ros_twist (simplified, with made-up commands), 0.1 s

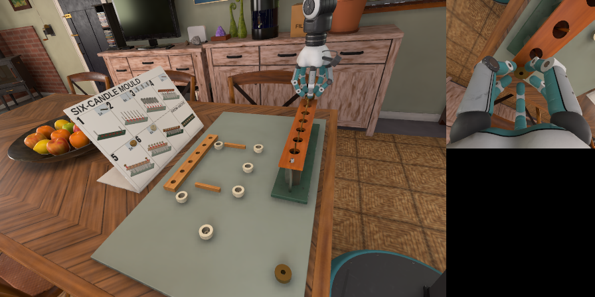R 469 -230 158, 0 0 -100, 100 -5 0, 35, tips 0 -26 146, 24 -8 146, 15 21 146, -15 21 147, -25 -8 146. Base. Camera 275 525 455, 52 -64 -56, -82 -56 -12

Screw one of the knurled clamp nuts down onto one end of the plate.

twist: {linear: {x: 0.004, y: -0.001, z: -0.002}, angular: {x: 0.00, y: 0.00, z: 1.92}}
gripper: {position: 0.035}
thumb: {thumb_x: 0.000, thumb_y: 0.000, thumb_z: 0.000}
index: {index_x: 0.000, index_y: 0.000, index_z: 0.000}
middle: {middle_x: 0.000, middle_y: 0.000, middle_z: 0.000}
ring: {ring_x: 0.000, ring_y: 0.000, ring_z: 0.000}
little: {little_x: 0.000, little_y: 0.000, little_z: 0.000}
cmd_vel: {linear: {x: 0.000, y: 0.000}, angular: {z: 0.00}}
